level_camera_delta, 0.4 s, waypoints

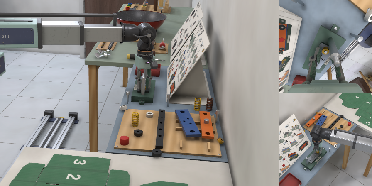R 42 632 1565, 0 100 0, -91 0 -42, 29. Camera 1487, 2 39 92, 100 -4 0

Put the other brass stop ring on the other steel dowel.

R507394489500496498500
